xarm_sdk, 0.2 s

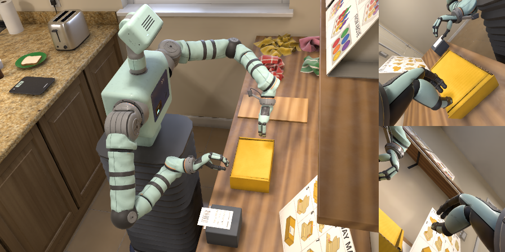R 356 -150 148, 92 2 -38, 38 1 92, 19, tips 13 24 104, 18 55 105, 4 55 105. L 471 86 128, 0 0 -100, -1 100 0, 20, tips 13 -23 105, 18 -56 105, 3 -56 105. Base. Camera 590 -1094 1162, -27 72 -64, 96 26 -11
right.set_servo_cartesian([356.3, -149.7, 148.3, 112.6, 0.3, 91.1])
right.set_gripper_position(197)
right.move_thumb(12.6, 23.8, 104.4)
right.move_index(18.2, 55.0, 105.2)
right.move_middle(3.7, 55.2, 105.1)
left.set_servo_cartesian([471.0, 86.4, 127.8, -179.8, 0.2, -179.2])
left.set_gripper_position(213)
left.move_thumb(12.6, -23.2, 104.5)
left.move_index(18.0, -56.0, 105.0)
left.move_middle(3.5, -55.9, 105.1)
base.move(0.0, 0.0, 0.0)

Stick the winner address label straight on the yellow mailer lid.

right.set_servo_cartesian([333.8, -199.2, 148.0, 113.6, 0.3, 90.9])
right.set_gripper_position(214)
right.move_thumb(12.6, 23.5, 104.4)
right.move_index(18.2, 56.1, 105.1)
right.move_middle(3.7, 55.1, 105.2)
left.set_servo_cartesian([471.0, 86.5, 127.7, -179.9, 0.1, -179.2])
left.set_gripper_position(219)
left.move_thumb(12.4, -23.1, 104.6)
left.move_index(18.0, -56.1, 105.0)
left.move_middle(3.5, -55.8, 105.7)
base.move(0.0, 0.1, 0.0)
